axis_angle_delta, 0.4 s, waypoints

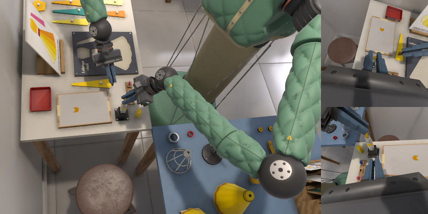R 601 -110 139, 20 74 -64, 97 -26 -1, 5. L 618 0 161, 57 -32 -76, -48 -88 0, 11. Camera 986 332 1171, -41 -20 -89, -76 61 22

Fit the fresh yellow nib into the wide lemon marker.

right position: 0.0 0.0 0.0; gripper: 0.0
left position: 0.0 -0.1 -1.0; rotation: -0.11 -0.98 -0.14 0.2; gripper: 0.0
